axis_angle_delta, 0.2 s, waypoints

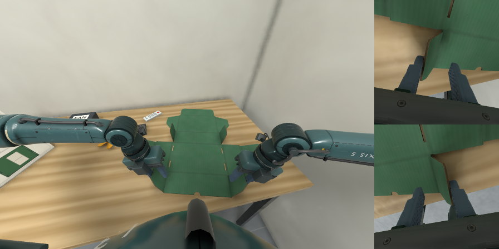R 327 -156 63, 1 28 -96, 0 -96 -28, 40. L 326 122 62, 0 -28 -96, 1 -96 28, 40. Base. Head 4 40. Camera 114 6 474, 76 5 -65, 7 -100 0

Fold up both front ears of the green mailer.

right position: 0.0 2.8 0.8; rotation: 1.00 0.06 0.04 0.6; gripper: 4.0
left position: 0.0 -2.8 0.8; rotation: -1.00 0.07 0.01 0.5; gripper: 4.0
base: 0.0 0.0 0.0
